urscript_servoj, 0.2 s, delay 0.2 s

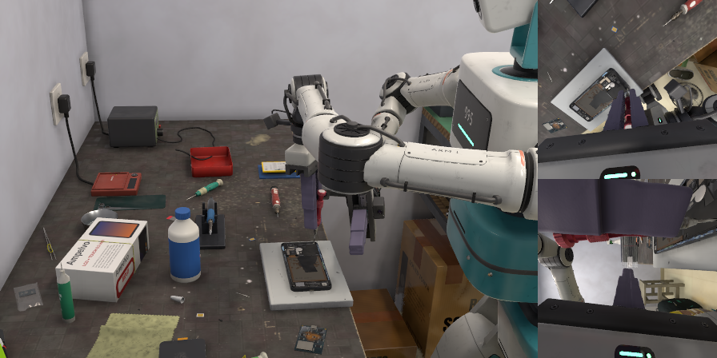R joints 51 64 -97 126 19 21 -52, 310 -2 86, 15 99 -6, -16 -3 -99, 0. L joints 90 -11 -88 73 94 -94 -120, 385 -123 73, -7 4 -100, -41 -91 0, 11. Torso joints 276. Base. Camera 432 973 646, 3 -91 -41, -100 -4 1
servoj([0.8921, 1.1195, -1.6847, 2.1990, 0.3241, 0.3652, -0.9149]) # right
rq_move(255) # right
servoj([1.5747, -0.1909, -1.5411, 1.2678, 1.6352, -1.6435, -2.0990]) # left
rq_move(233) # left
set_torso([0.276])
set_base([0.000, 0.000, 0.0000])

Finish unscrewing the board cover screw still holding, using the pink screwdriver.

servoj([0.8956, 1.1212, -1.6854, 2.2005, 0.3240, 0.3650, -0.9117]) # right
servoj([1.5688, -0.1124, -1.5458, 1.3672, 1.6384, -1.5634, -1.1409]) # left
rq_move(255) # left
set_base([0.000, 0.000, -0.0004])
